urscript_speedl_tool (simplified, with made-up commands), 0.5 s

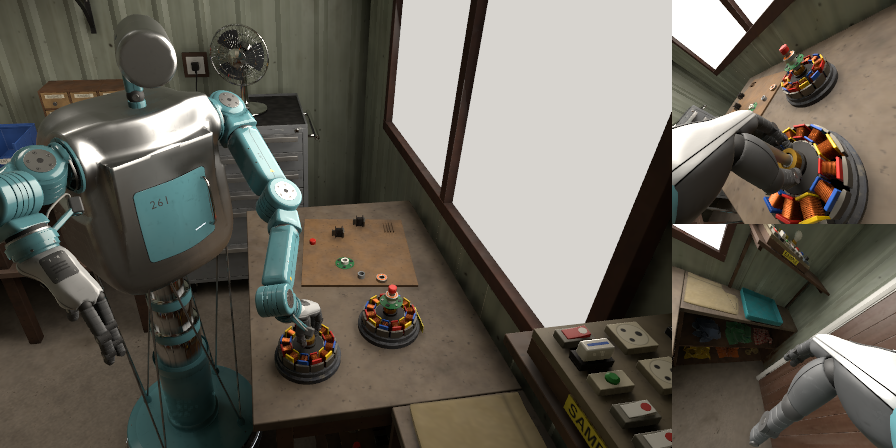R -344 524 513, 0 100 0, 79 0 -62, 96, tips 15 -12 123, 21 106 124, 4 106 125. L -49 881 859, 0 100 0, -47 1 -88, 28, tips 16 -27 124, 24 -70 125, 6 -71 125. Base. Camera 960, 1 54 84, 100 -2 0

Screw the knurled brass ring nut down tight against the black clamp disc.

right: speedl(in_tool([0.000, 0.000, 0.000, 0.00, 0.00, 0.00]), a=5)
right: rq_move(0)
right: set_thumb([0.000, 0.000, 0.000])
right: set_index([0.000, 0.000, 0.000])
right: set_middle([0.000, 0.000, 0.000])
left: speedl(in_tool([0.000, 0.000, 0.000, 0.00, 0.00, 2.05]), a=5)
left: rq_move(222)
left: set_thumb([0.000, -0.013, -0.005])
left: set_index([-0.001, 0.008, -0.003])
left: set_middle([0.000, 0.008, -0.002])
set_base([0.000, 0.000, 0.000])
